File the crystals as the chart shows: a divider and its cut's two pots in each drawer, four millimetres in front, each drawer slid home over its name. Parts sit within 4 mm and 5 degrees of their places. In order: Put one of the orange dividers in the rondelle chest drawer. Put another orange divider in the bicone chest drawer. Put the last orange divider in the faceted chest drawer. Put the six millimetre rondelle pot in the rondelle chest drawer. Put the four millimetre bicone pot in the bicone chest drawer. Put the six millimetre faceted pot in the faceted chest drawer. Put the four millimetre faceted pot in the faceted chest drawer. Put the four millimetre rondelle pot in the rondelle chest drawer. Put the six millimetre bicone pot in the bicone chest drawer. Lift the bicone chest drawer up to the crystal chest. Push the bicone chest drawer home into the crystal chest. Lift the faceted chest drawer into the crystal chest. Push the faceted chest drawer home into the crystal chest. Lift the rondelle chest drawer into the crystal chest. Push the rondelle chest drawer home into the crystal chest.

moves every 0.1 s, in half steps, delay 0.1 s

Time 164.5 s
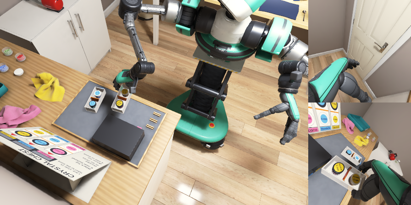C558 R466719399500600506405498532053t515512624i524580625m506580625r490542556l478542551e472655471 L604676328437565457433484573096t515512623i521394624m504394625r487393622l472396602e691681383

R502556492500504500500e502512479
R500540496e502510483
R499522497
R499510497
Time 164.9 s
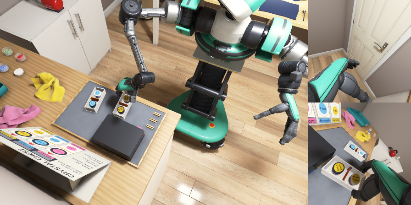C558 R467730397501600506406498535053t515512624i524580625m506580625r490542556l478542551e473658465 L604676328437565457433484573096t515512623i521394624m504394625r487393622l472396602e691681383

R499504497
hold
hold
hold
Rt500519497i499491499m501492499r500501500
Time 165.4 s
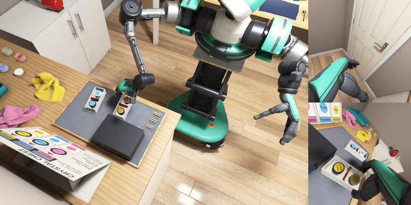C558 R466732397501600506406498535053t515512624i524580625m506580625r490542556l478542551e473659465 L604676328437565457433484573096t515512623i521394624m504394625r487393622l472396602e691681383

hold
R494496499499500497500
R488494496500500496500
R487492495
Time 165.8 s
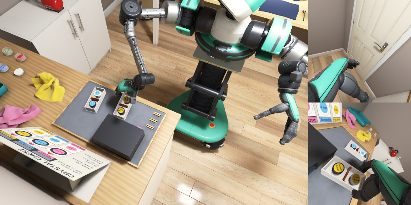C558 R466731397501600506406499535053t514512624i524580625m507580625r490543556l478542551e473659465 L604676328437565457433484573096t515512623i521394624m504394625r487393622l472396602e691681383

R489492494501498498500
R490490493t502519498m499491498
R490490493
R492492494497502501500
